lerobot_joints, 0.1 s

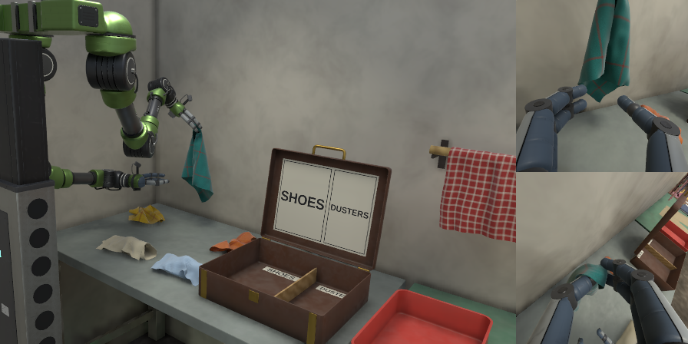R joints -33 39 92 -26 -93 133, 670 -23 1254, 36 -66 -66, -66 -68 32, 0, tips 0 -3 146, 12 6 148, -12 5 147. L joints 1 -10 90 93 -67 -9, 554 64 1021, 90 -44 -2, -44 -90 0, 44, tips 0 31 145, 12 -30 147, -12 -29 147. Torso joints 756. Base. Camera -783 -1378 1532, 80 56 -23, 58 -81 5
{"right_j1.pos": -32.9, "right_j2.pos": 38.6, "right_j3.pos": 92.3, "right_j4.pos": -26.3, "right_j5.pos": -92.8, "right_j6.pos": 132.6, "right_grip.pos": 0, "right_thumb_x.pos": 0.0, "right_thumb_y.pos": -2.6, "right_thumb_z.pos": 145.7, "right_index_x.pos": 11.5, "right_index_y.pos": 6.5, "right_index_z.pos": 148.0, "right_middle_x.pos": -11.5, "right_middle_y.pos": 4.8, "right_middle_z.pos": 146.7, "left_j1.pos": 0.8, "left_j2.pos": -10.1, "left_j3.pos": 90.3, "left_j4.pos": 93.1, "left_j5.pos": -67.1, "left_j6.pos": -9.4, "left_grip.pos": 35, "left_thumb_x.pos": 0.0, "left_thumb_y.pos": 31.1, "left_thumb_z.pos": 145.4, "left_index_x.pos": 11.5, "left_index_y.pos": -29.9, "left_index_z.pos": 146.8, "left_middle_x.pos": -11.5, "left_middle_y.pos": -29.1, "left_middle_z.pos": 147.0, "t1.pos": 756.2, "forward.pos": 0.0, "left.pos": 0.0, "turn_left.pos": 0.0}

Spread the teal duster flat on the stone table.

{"right_j1.pos": -33.2, "right_j2.pos": 40.3, "right_j3.pos": 93.6, "right_j4.pos": -26.6, "right_j5.pos": -95.6, "right_j6.pos": 131.6, "right_grip.pos": 0, "right_thumb_x.pos": 0.0, "right_thumb_y.pos": 12.0, "right_thumb_z.pos": 138.1, "right_index_x.pos": 11.5, "right_index_y.pos": -6.3, "right_index_z.pos": 142.2, "right_middle_x.pos": -11.5, "right_middle_y.pos": -5.4, "right_middle_z.pos": 142.1, "left_j1.pos": 0.4, "left_j2.pos": -8.6, "left_j3.pos": 86.2, "left_j4.pos": 98.9, "left_j5.pos": -68.0, "left_j6.pos": -17.5, "left_grip.pos": 35, "left_thumb_x.pos": 0.0, "left_thumb_y.pos": 31.1, "left_thumb_z.pos": 145.5, "left_index_x.pos": 11.5, "left_index_y.pos": -29.9, "left_index_z.pos": 146.7, "left_middle_x.pos": -11.5, "left_middle_y.pos": -29.1, "left_middle_z.pos": 146.4, "t1.pos": 756.2, "forward.pos": -0.1, "left.pos": 0.0, "turn_left.pos": 0.0}
